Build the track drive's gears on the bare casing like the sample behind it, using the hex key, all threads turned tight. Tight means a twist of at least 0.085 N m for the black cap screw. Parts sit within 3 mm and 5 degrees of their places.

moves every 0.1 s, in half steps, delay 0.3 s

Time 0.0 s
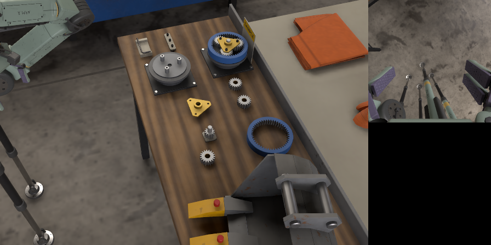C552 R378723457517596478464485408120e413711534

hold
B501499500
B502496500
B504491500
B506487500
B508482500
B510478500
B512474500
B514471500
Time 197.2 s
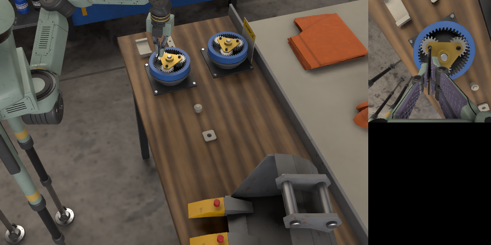C552 R479754539494600506599507489004e395713553

R524500519500388500500
R514498516500418500500
R504500507500466500500
hold
hold
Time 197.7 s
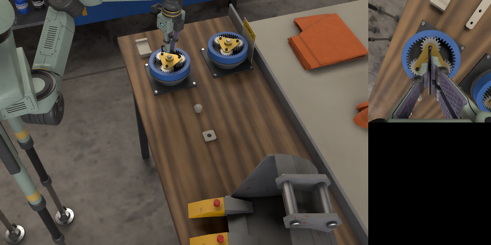C552 R486754543492600498562507578004e403711550

R501502498
R501506498500500500500
R500510500
R498510499
R499506498500508500500
R497504495500520500500
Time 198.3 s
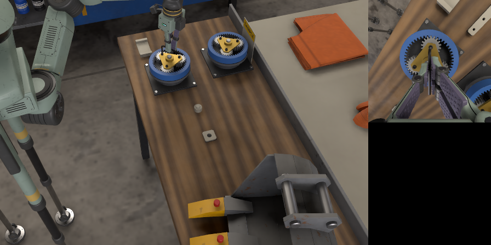C552 R486754543492600497556507583004e403710550

R490502489500548500500
R482502483500578500500
R475500483498600499500
R470500488498610501500e482536522
R466500495498616501500e479542526
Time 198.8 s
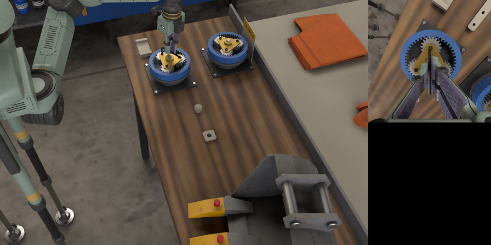C552 R485756542491600499570507572004e402712551

R465500501498616501500e473542524
R466500510498616501500e464530518
R469500517499620502500e456518511
R473502524500618500500e462520511
R480502528500616500500e459516508
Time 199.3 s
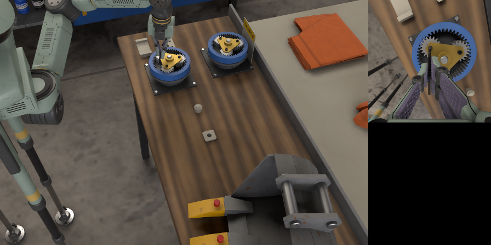C552 R478756539494600506599506490004e396721556

R488502532500614500500e471522509
R493500533502614501500e477524509
R501500535501614498500e484518506
R507500535501614498500e489512503
R515500531501614498500e499506502
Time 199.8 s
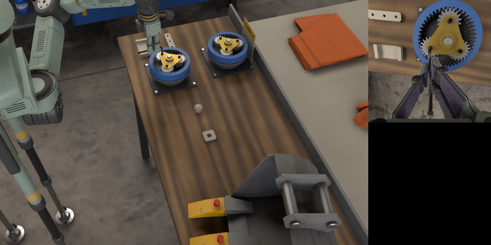C552 R471756545503600507528506404004e386726559

R522500528502612499500e506498500
R527500524503616497500e515498500
R531500516501616496500e521492497
R534502511499620498500e527480493
R536500503501618498500e541488494
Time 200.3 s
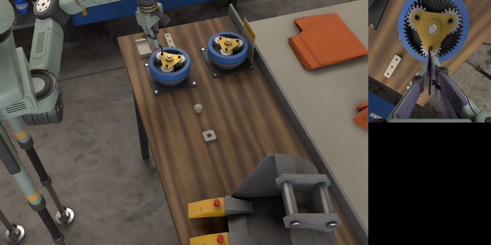C552 R473756554508600500431506428004e385729560

R536500495501618496500e542500497
R534500488499620496500e545498495
R530500481499616498500e541492492
R527500476499618496500e538488489
R519500474499604496500e531498494
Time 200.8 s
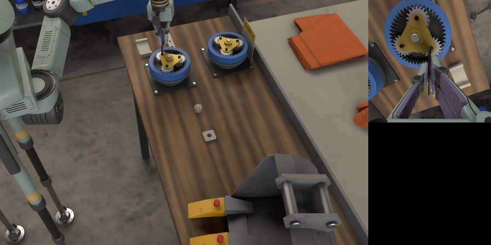C552 R481756556504600492404506527004e394727559

R512500478501582498500
R505494487501552498500
R501486496
R496486509498470499500
R490492522500422500500
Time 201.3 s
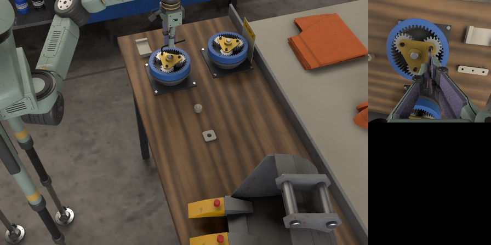C552 R487756551497600492467507594004e404726557

R483498527500396500500
R476500523500388500500
R471500517499386502500
R470498511499388502500
R468500504500388500500
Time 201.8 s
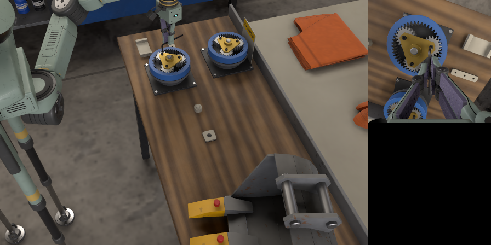C552 R485754553501600491435507575004e400724557

R468500498500386500500e450488495
R469500492499386502500e461498498
R472500487499388502500e469500498
R474500479499388502500e479504501
R478498474499386502500e489508503
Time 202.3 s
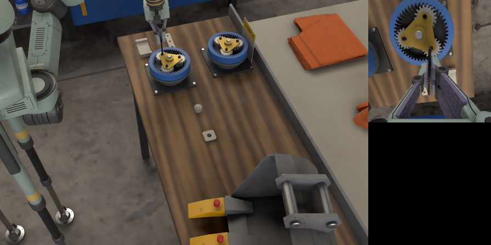C552 R477754556509600496402508481004e385718556

R484500473499386502500e497494497
R492500469499384502500e507492498
R500500467499386502500e520498501
R507500467500386500500e528490497
R512500470499386502500e533484492
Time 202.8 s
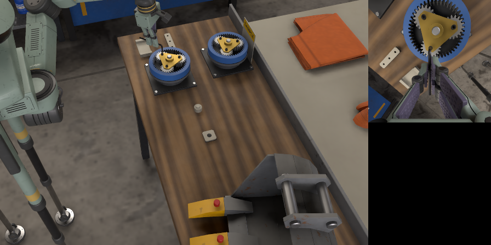C552 R471754550508600505466507406004e380718555

R517498473499386502500e538480489
R523500477500384500500e543488493
R527500482502386501500e544486491
R530500489500388500500e542486488
R533500494500388500500e543498495
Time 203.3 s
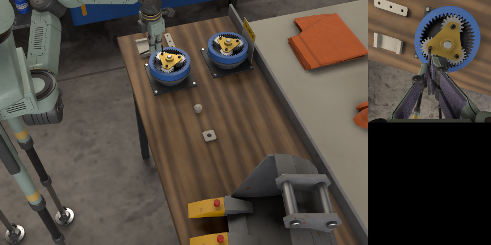C552 R473754542499600508564507423004e387715554

R532500502500386500500e540502496
R531500508502388501500e535508499
R528500513502386501500e528506497
R524500519500388500500e516494494
R514500516500420500500e506490493
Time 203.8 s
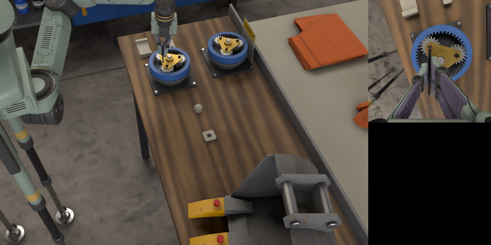C552 R481754540492600504598507516004e399713552

R506500508501464498500
hold
hold
R500502500
R500504500
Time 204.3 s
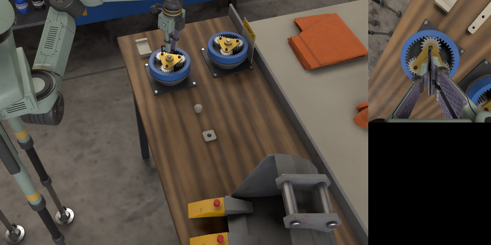C552 R486754543492600497559507581004e403712551

R498508499
R499510498
R499508498500508500500
R497504495499520502500
R490502489501546502500
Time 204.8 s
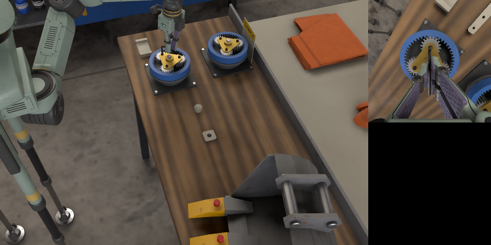C552 R486755543492600497559507581004e403713551

R486500484502574501500
R477500486500592500500
R472500489498600499500
R469500494498604501500
R469500500499606502500
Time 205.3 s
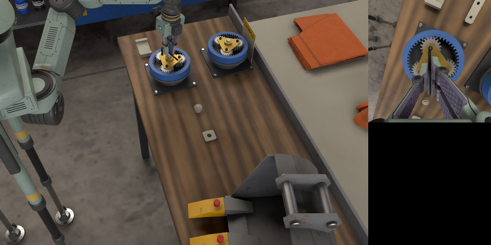C552 R484756541491600502582507558004e402714552

R469500506499604502500e469524515
R470500513499604502500e462516511
R474500520498606499500e460518510
R477500523500608500500e457512507
R485500527500606500500e458502502
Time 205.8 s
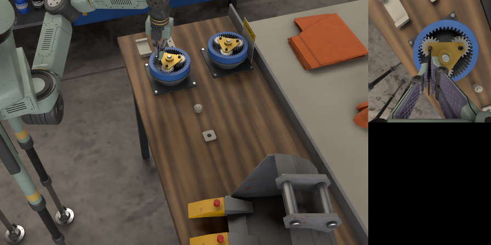C552 R476756539496600508594507467004e395721557

R490500530500604500500e467504502
R496500532500606500500e472508503
R502500533502606499500e480514505
R508502531501606498500e489510503
R513502530501604498500e497510503
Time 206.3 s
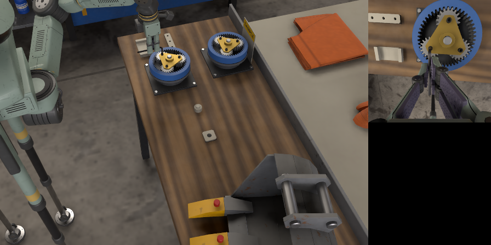C552 R471756545504600507525506403004e385725559

R515500522501588498500e509512504
R515500514501566498500e508506502
R509492506501536498500e503492497
R504484499501506498500e499486496
R493486488502456501500
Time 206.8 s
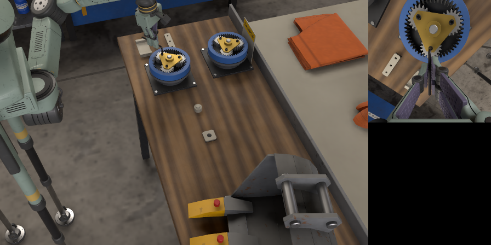C552 R472756553508600500438506422004e383728560

R485494478502412501500
R485500471502390501500
R490500468500386500500e496468484
R498500468498388499500e515482491
R508500469499388502500e528486495
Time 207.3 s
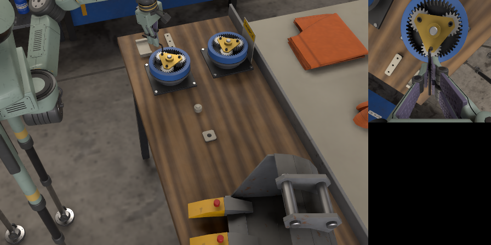C552 R472754551509600503451507413004e381722558

R514500471499388502500e540488496
R520500472500386500500e543486493
R522500479500388500500e543488493
R527500482500386500500e546486489
R532500490500388500500e548492492
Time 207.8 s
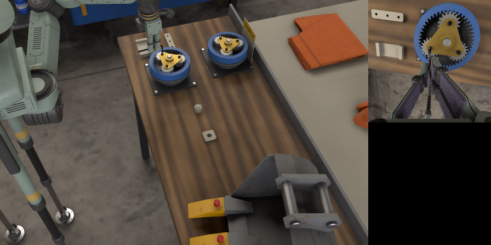C552 R472754543502600509550507414004e385716555

R532500496502386501500e548496492
R532500502502386501500e540492490
R531500508500388500500e532488488
R527500515500386500500e526500494
R522500518500396500500e520510501
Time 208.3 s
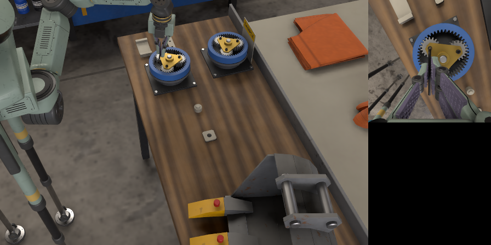C552 R479754539493600506600507499004e397713552

R513500514500434500500e510506503
Re502500501
hold
R500502500502500501500
R500500500
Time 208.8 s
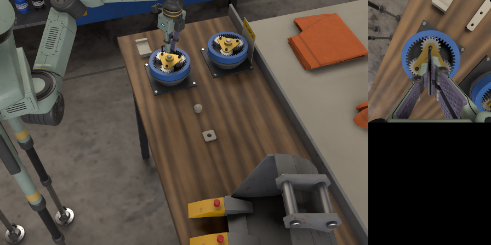C552 R486754543490600498563508577004e404713551

R500500500500500500500
hold
R500504500
R501506498
R500508500
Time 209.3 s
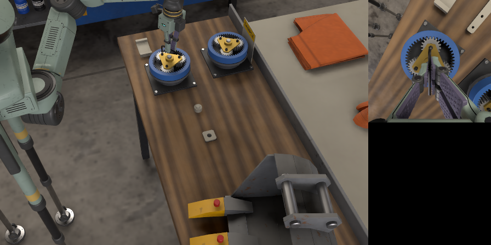C552 R486754543490600499561507579004e404713551

R500510500
R498508499500508500500
R495504497500518500500
R490502491500540500500
R487500488498560499500
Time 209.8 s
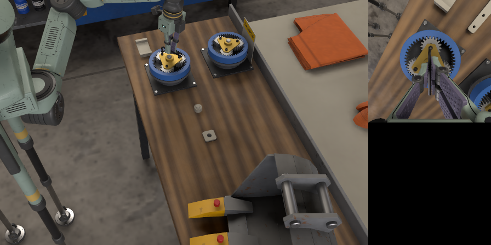C552 R486756543490600498561507579004e404714551

R483500487498572499500
R480500489500574500500
R483500494499562502500
R485500496498552501500e495522511
R484500500498556501500
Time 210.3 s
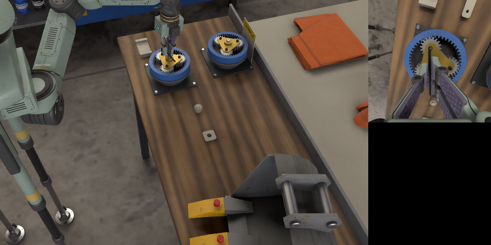C552 R483756540491600502588507547004e402716553

R480500499500564500500
R479500503500570500500
R480500505499568502500e474498504
R488500505499542502500e480486497
R495500503499516502500e491488496
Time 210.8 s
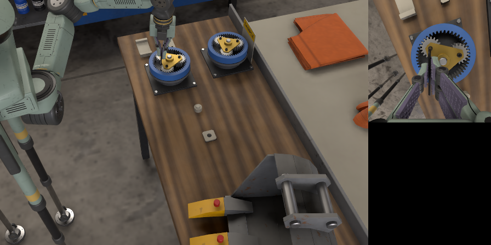C552 R479757539494600507600507493004e398721556

hold
hold
R504500499502492501500
R506500500502482501509
hold
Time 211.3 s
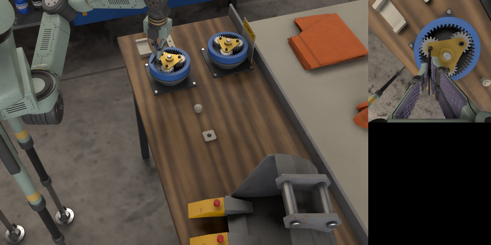C552 R476756540496600508592507462004e394720556

R502500501501494498500
R500500500498498491500
R498500499494500484500
R496500501492500475500
R496500501490500468500
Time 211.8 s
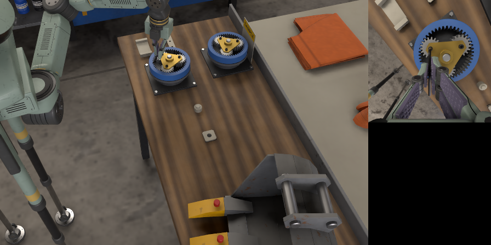C552 R477756540495600508595507470004e395719556

R498500501489500464500
R498500501487500463500
R496500501487500462500
R496502501487500462500
R496502501487500462500
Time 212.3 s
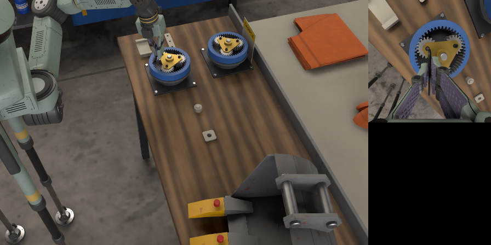C552 R476757540519598501594483470005e382727559

R498502501487500462500
R498502501487500463500
R498504501487500463500
R498504501487500463500e460602487
R498504501489500464500
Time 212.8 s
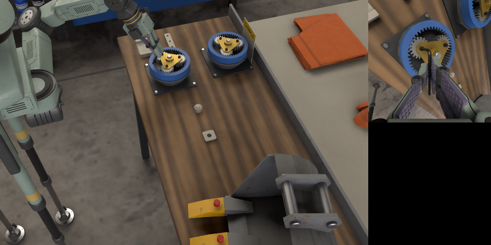C552 R475757540551585491582448474006e365746561

R498504501492500469500
R498502501492500475490
R498502499494500484500
R500502500498500493500
R500500500499500498500
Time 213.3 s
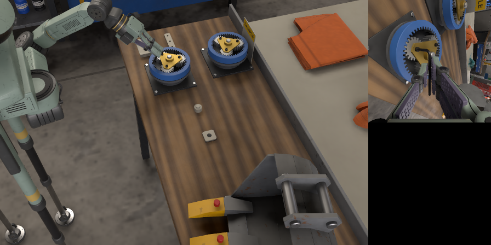C552 R474758540576563483560422481005e354771558

hold
hold
hold
hold
R500500500500494500500
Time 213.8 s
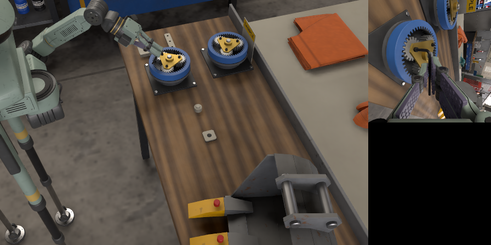C552 R474758540581556481554417483004e353778555

R500498500502492501500
R499488504510500501500
R493478513523512500500
R485488525544528499500
R481506532562540500500
R480518538572548502500
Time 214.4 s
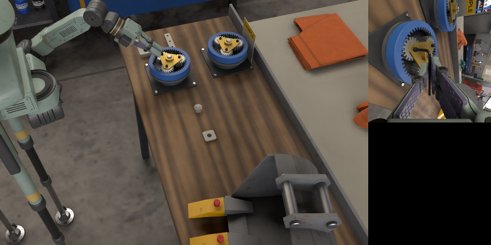C552 R474757540581557485554418482004e352776556

R477520540574552503500
R477520540572554502500
R477522541572556502500
R477522541571556504500
R475522539569556506500
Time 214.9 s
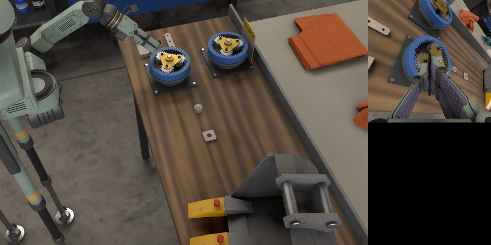C552 R469758549576564489537444426004e352775556

R475524539568558507500
R477524540566562509500
R477526540566564509500
R477528540563564510500
R477528540563566510500
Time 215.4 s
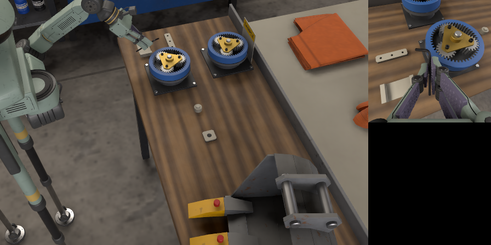C552 R463763559569572495496497400004e351776555

R478528538559564511500
R478528538557564513500
R481528534550558513500
R488532524535540509500
R493532511517520505500
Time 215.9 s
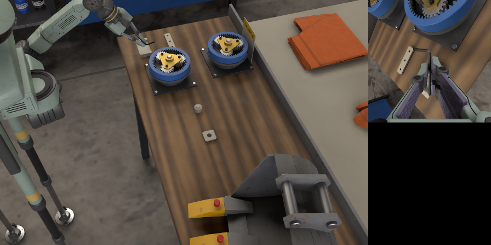C552 R457771570560580502437548439004e349777554

R497522503
R500508500502502501500
R500500500
hold
R500500500
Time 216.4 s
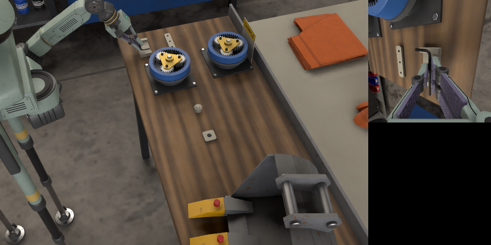C552 R454779576555583506420555476004e348779553

R500504500
R499510502
R499512502
R500512500
R501510498
R500508500
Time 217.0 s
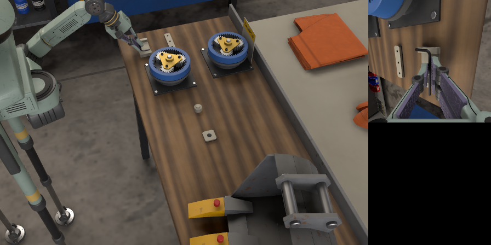C552 R453780576555583506420555476004e348780553

hold
R500500500
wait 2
R500500500501500498510
R500500500501500498506
hold
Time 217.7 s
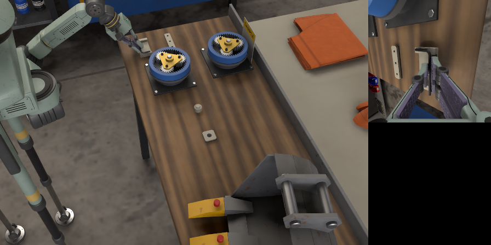C552 R453782576555583506420555476004e347781552

hold
R494492498
R482472497
R470454496500500500520
R462440494
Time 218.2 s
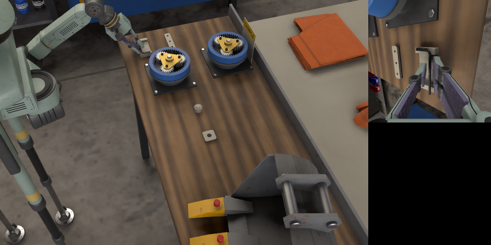C552 R453782576556583506420555476012e347782552

R457432491499500502540
R453424490500500500538
R457430491500500500540
R469448494498500499534
R480466497
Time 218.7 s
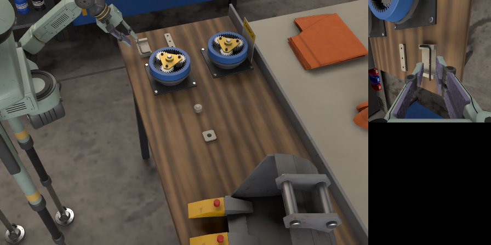C552 R445770574556583506420555476027e343775552

hold
R498498499
hold
R500500500
hold
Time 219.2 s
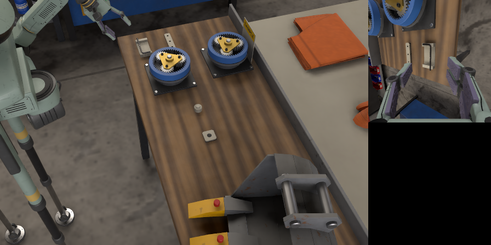C552 R438757573556583506420555476069e340768551

hold
hold
hold
hold
hold
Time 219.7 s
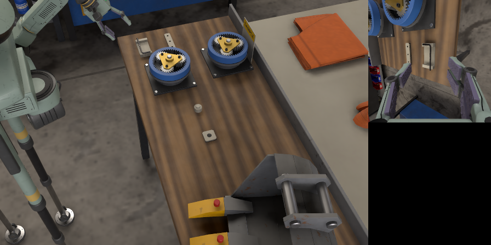C552 R438757573556583506420555476069e340768551

hold
hold
hold
hold
hold
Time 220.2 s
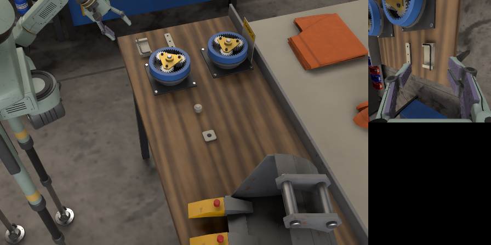C552 R438757573556583506420555476069e340768551

done
